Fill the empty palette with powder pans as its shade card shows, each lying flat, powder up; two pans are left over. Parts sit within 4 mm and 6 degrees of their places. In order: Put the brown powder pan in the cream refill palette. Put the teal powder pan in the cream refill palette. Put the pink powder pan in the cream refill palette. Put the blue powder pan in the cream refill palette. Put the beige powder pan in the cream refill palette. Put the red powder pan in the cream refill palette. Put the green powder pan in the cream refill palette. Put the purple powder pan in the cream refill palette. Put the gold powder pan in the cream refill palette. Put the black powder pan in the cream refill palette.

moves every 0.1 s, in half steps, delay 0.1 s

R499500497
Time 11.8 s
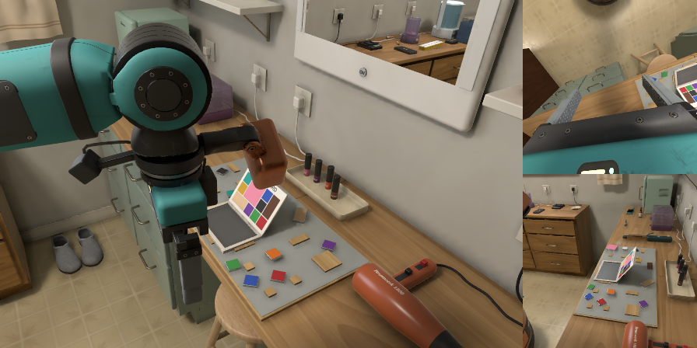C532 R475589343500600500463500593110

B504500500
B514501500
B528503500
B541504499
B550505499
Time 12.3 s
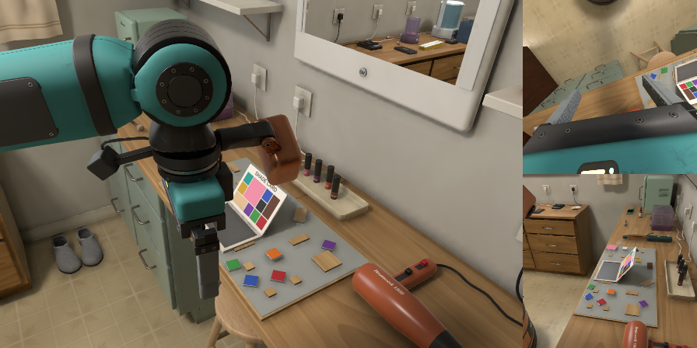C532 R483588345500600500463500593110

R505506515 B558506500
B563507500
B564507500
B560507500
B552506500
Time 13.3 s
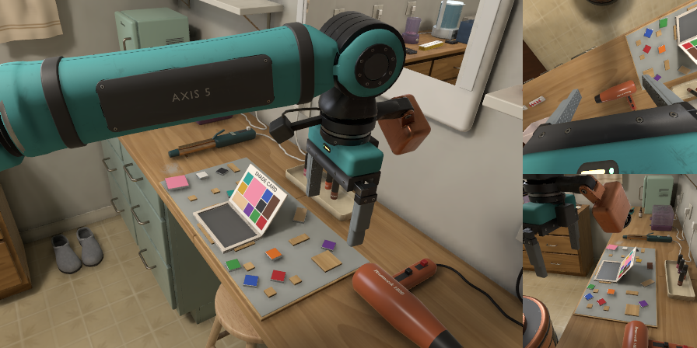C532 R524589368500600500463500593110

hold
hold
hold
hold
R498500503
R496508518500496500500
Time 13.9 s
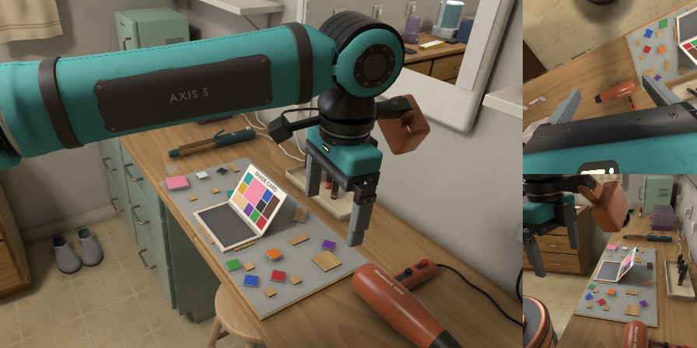C532 R525590368500600500463500593110

R493520538500490500500
R489538566500476500500
R488552591500462500500
R485564611500448500500
R483570621500440500500
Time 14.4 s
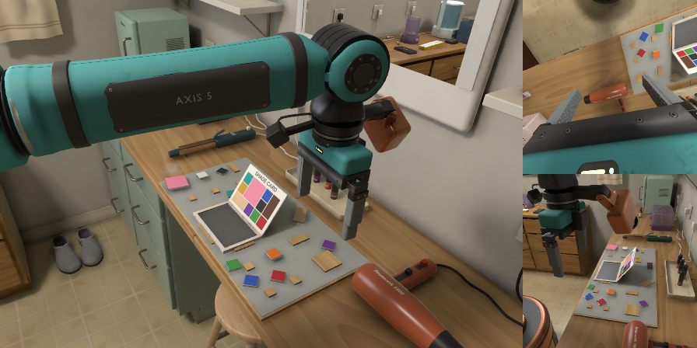C532 R523598382500600499447500585110

R483572626503438499500
R483574621503440499500
R485568606503450499500
R487560586502462501500
R490546557502480501500
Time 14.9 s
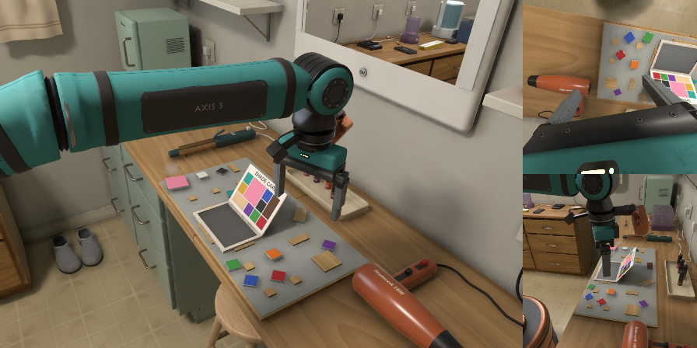C532 R520615409500600499415500553110

R493534534502492501500
R497520517
R499510506
hold
hold
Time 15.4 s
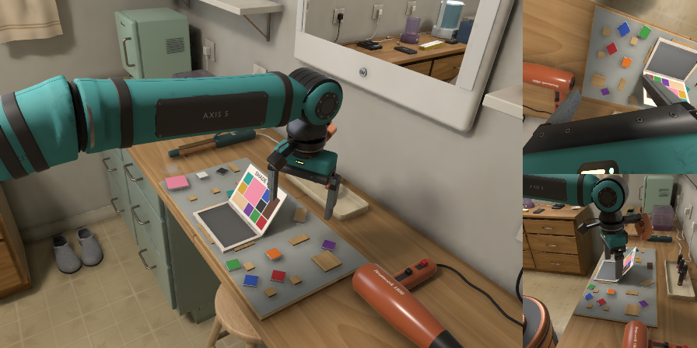C532 R519621416500600500412500547110

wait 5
R497496498
hold
R497496498
hold
hold
R497500520500496500460
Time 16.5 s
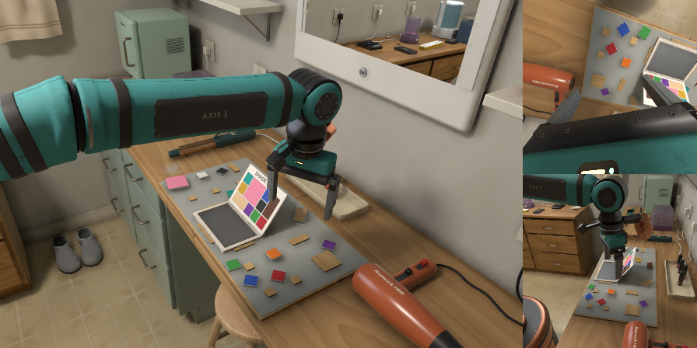C532 R519621415500600500412500547110

R498506546498492499460
R496512585498478499460
R495518614500462500461
R491522636500448500500
R490526645502440501500
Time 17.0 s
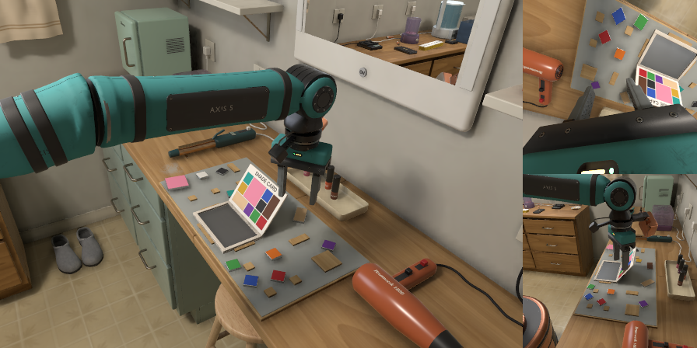C532 R519624432500600499405500532039

R488530648503436499500
R488534648503436499500
R486540647500436500500
R483548645500436500500
R478560637502436501500
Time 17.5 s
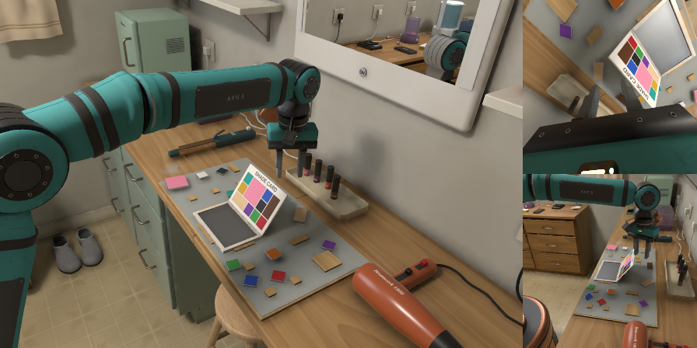C532 R516633470500600499403500476039

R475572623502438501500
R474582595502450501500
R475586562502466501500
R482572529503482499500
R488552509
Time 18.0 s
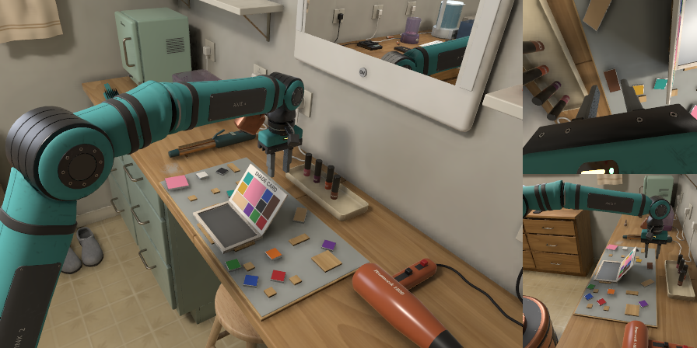C532 R511650490500600499417500444039

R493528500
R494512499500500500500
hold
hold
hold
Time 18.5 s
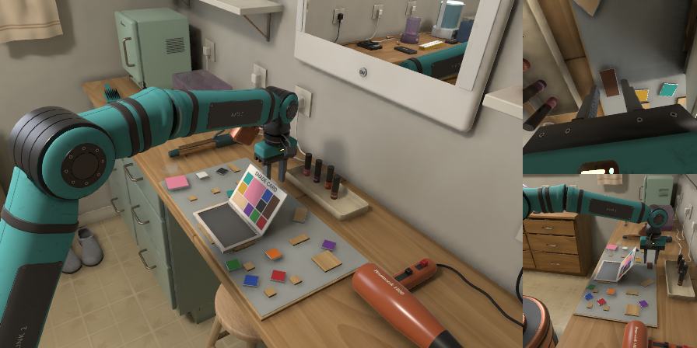C532 R510656491500600500418500443039

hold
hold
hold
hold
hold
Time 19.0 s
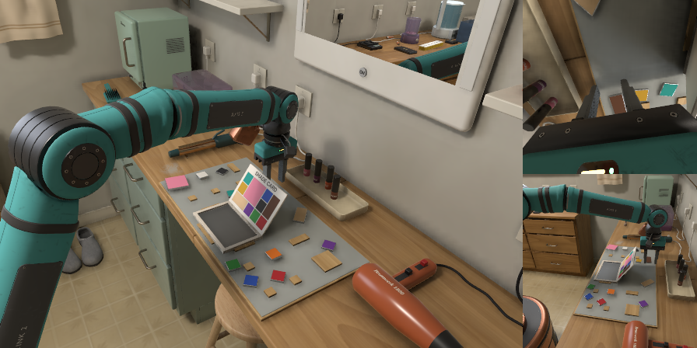C532 R510656491500600500418500443039

hold
R490484508
R480474521500498500500
R460474541500496500500
R447488554500492500500
R450506549
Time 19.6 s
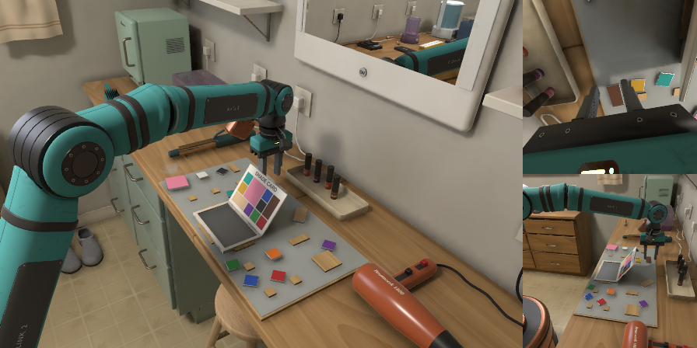C532 R504653498500600500419500441039

R468516532
R484516514502498501500
R492510505
hold
hold
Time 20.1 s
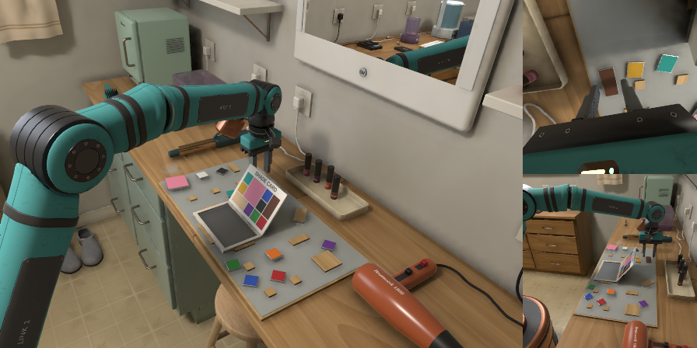C532 R500656503500600500421500439039

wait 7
R500506500
R500514500
R500520500
R500518500
R498514499
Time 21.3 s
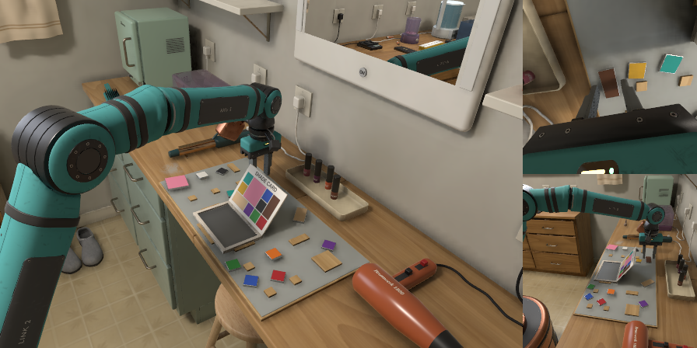C532 R500660503500600500421500439039

R499508497
R499502497
hold
R498496499500500500485
hold
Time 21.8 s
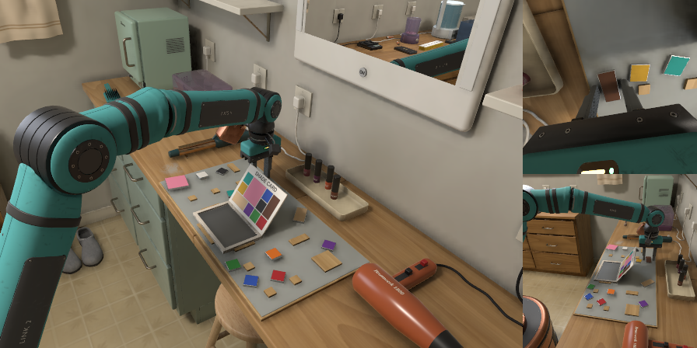C532 R500661503500600500421500439033

hold
R499498497
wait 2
R493476493
R481452488500494500500
R448432474500476500500
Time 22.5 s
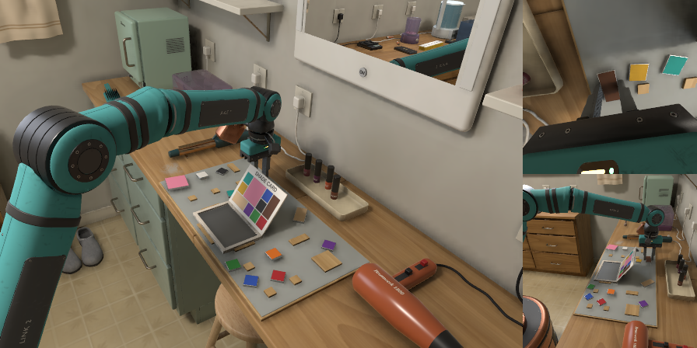C532 R498657502500600500422500437028

R413432458500454500500
R385440438500432500500
R380450420500418500500
R406468394499414502500
R443484372499414502500
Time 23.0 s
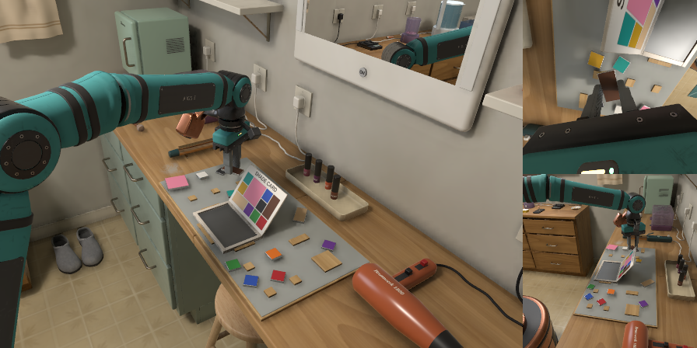C532 R475646485501600500469501405028

R491500355499412502500
R527510352499412502500
R554520352497410501500
R566524360498414499500
R567528374498430499500
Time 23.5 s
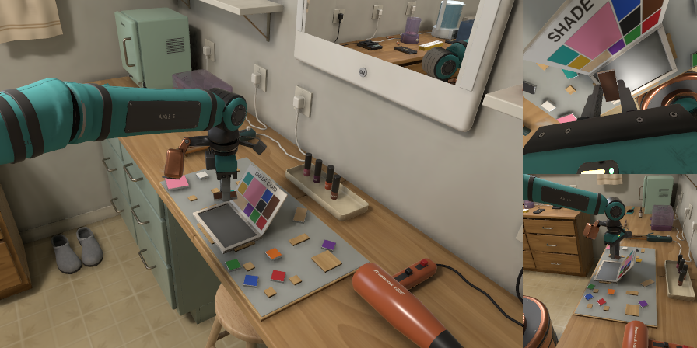C532 R481649455500600501533501406028

R558528392498450499500
R541532422498472499500
R526530450
R514522473
R507512488498500499500
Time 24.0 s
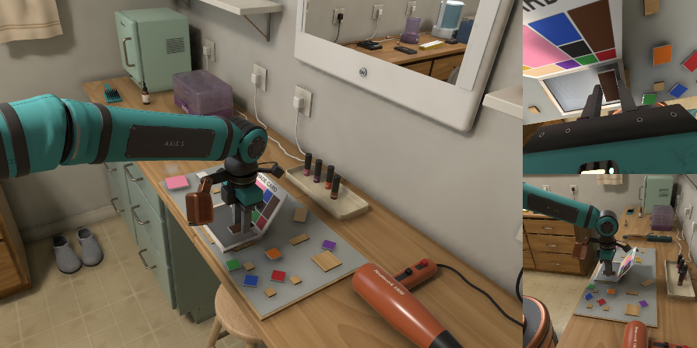C532 R490656439500600500554500416028

hold
hold
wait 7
R500504500
R502510501
R502510501
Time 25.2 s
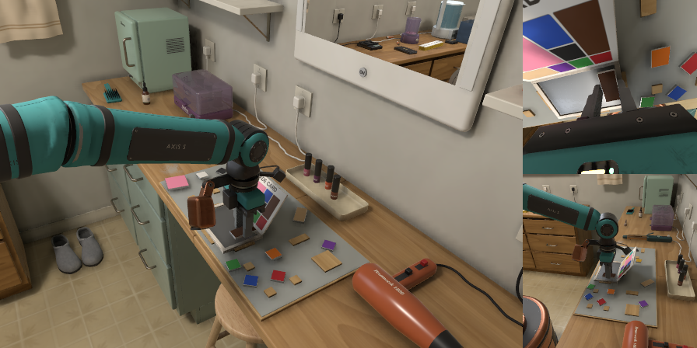C532 R490657439500600500554500416028

R501506498
R499506497
R499508497
R501506498
hold
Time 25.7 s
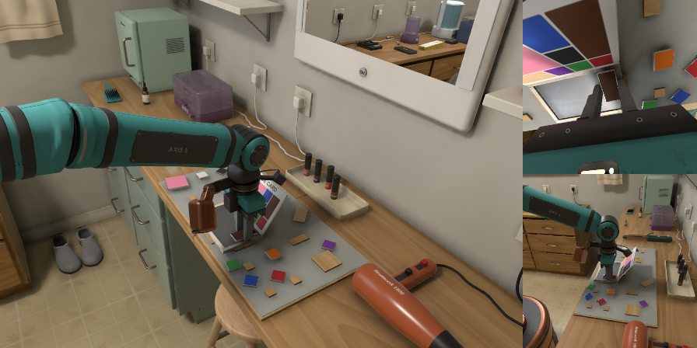C532 R491660439500600500554500416028

R502498497
hold
hold
hold
R499498497500500500510
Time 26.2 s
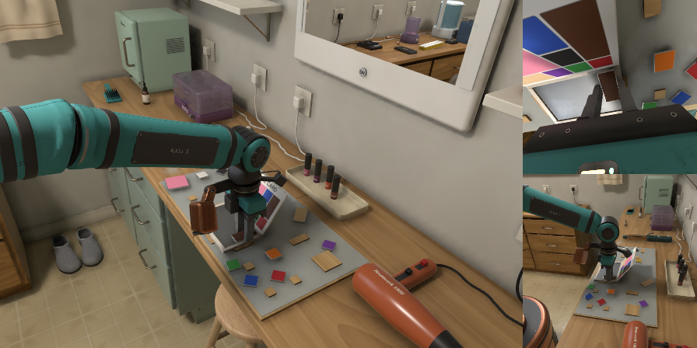C532 R491660439500600500554500416028

R499498497500500500505
hold
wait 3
R494476506501504498500
R489456517501510498510
R475446543500536500500
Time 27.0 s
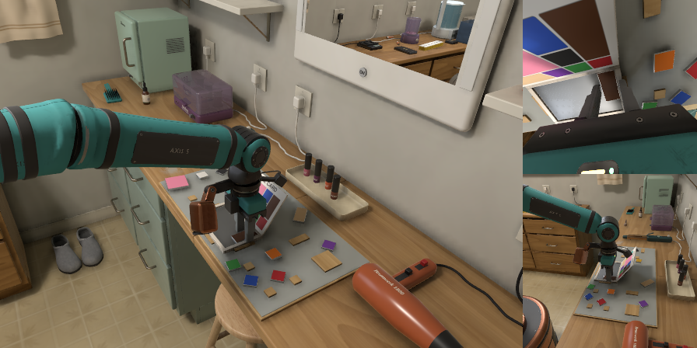C532 R491658440500600500553500415035

R461452570500564500500
R448468590500588500500
R445480600500600500500
R445490603502606501500
R446496605503608499500
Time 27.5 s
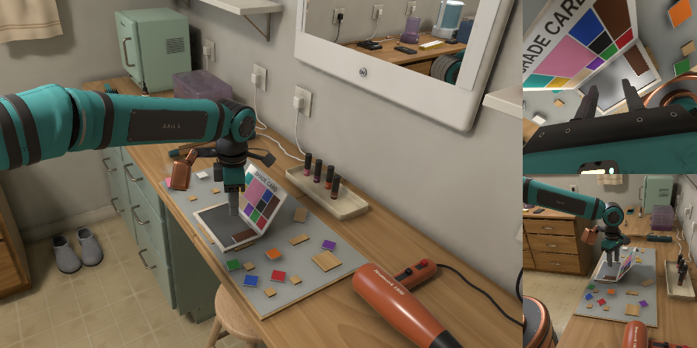C532 R480650460500600499488499401043

R451500609503610499500
R461500615503612499500
R482506612502604501500
R511512596502586501500
R527520571503560499500
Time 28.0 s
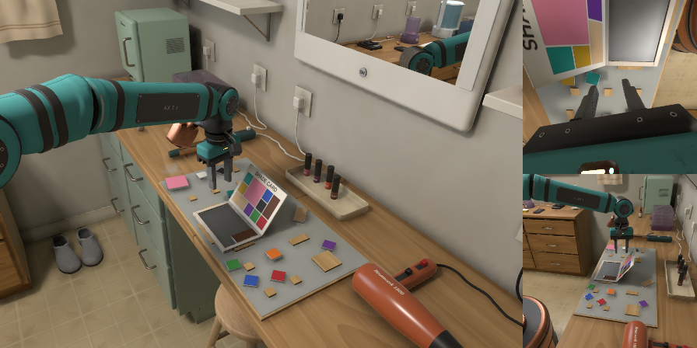C532 R474651486500600499418499443043

R527528540503532499500
R514528518503512499500
R504520505
R499510502
hold
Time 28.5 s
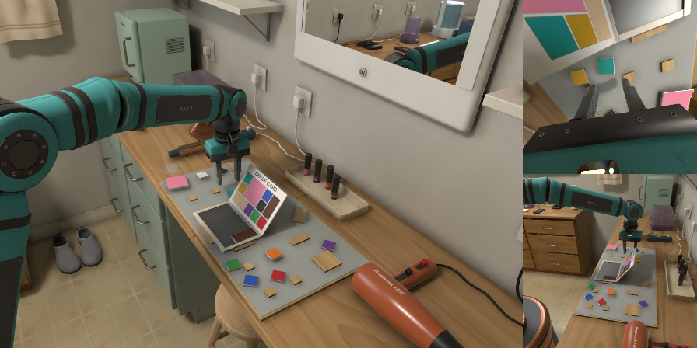C532 R477657491500600500410500455043

hold
hold
R501484484500496500503
R503474473500492500500
R508484465500486500500
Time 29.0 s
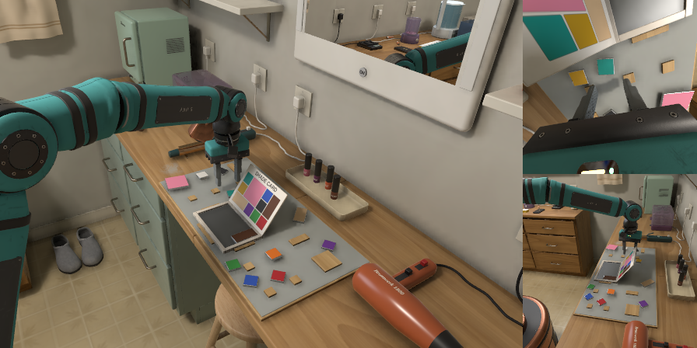C532 R477655490500600500412500453046

R514510466500484500500
R515530476500488500500
R511530486500492500500
R504520493
R502512497
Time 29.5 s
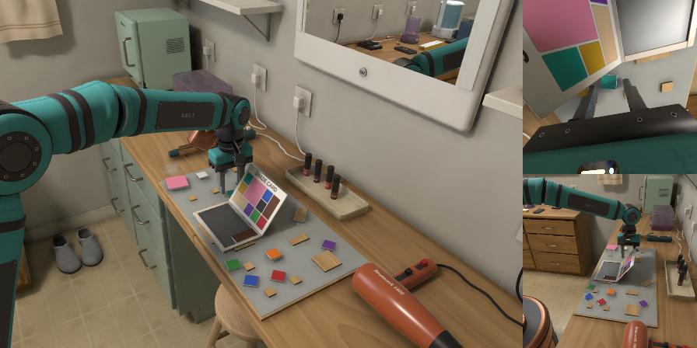C532 R480660485500600500416500446046

R501506498
R501504498
hold
hold
R499496497500500500478
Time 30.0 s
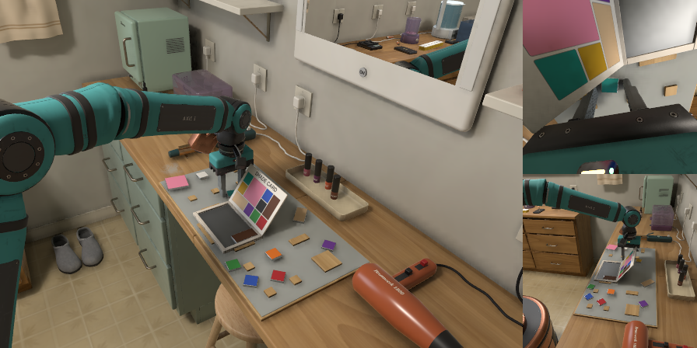C532 R480661485500600500416500446042

hold
hold
R498498499
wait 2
R492482497500496500500
R485466498500490500500
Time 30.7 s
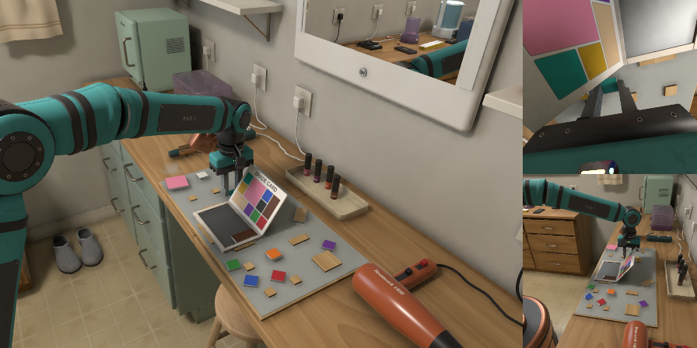C532 R480660485500600499417500445028

R478450493501466498500
R475448487500438500500
R479452470500412500500
R485460455499398502500
R495470440500392500500
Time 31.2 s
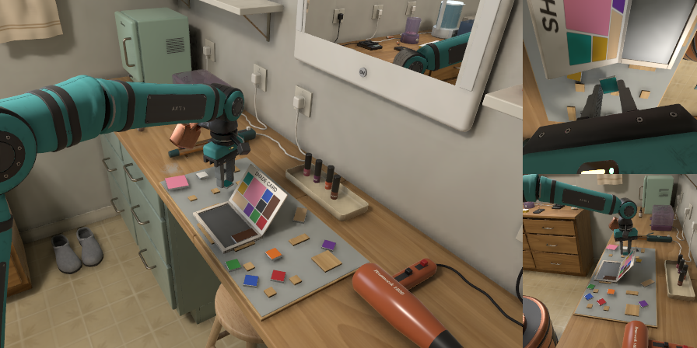C532 R476651481500600500454500411028

R504480434500390500500
R508496434500390500500
R509510440497394501500
R506526457498410499500
R504534472498430499500
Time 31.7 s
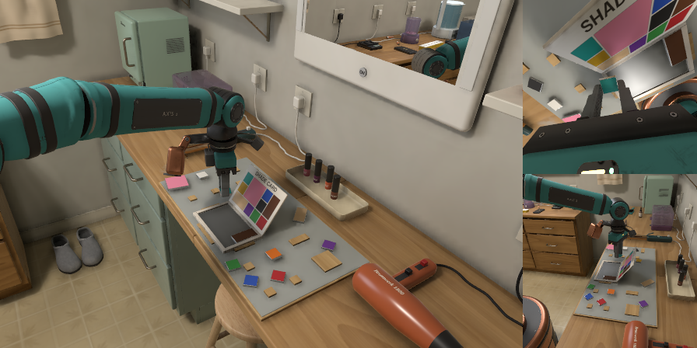C532 R477651467500600500537500407028

R500536486500458500500
R498532492500480500500
R499520494
R500510496
hold
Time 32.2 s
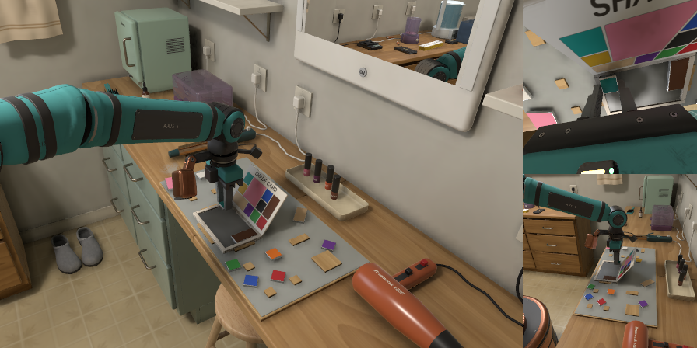C532 R477658465500600500554500416028

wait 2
R498498499
R498502499
R499506497
R499510497
hold
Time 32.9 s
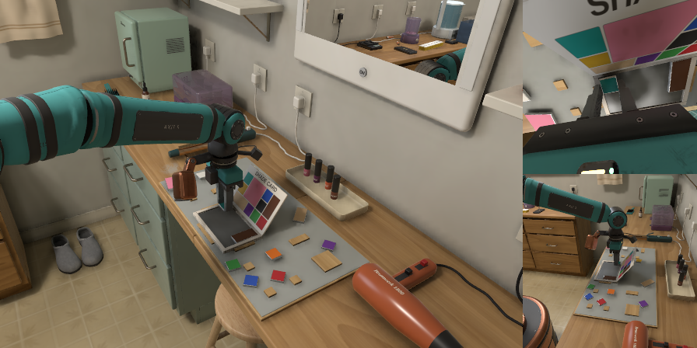C532 R477659465500600500554500416028

R500502500
hold
hold
R498496499
hold
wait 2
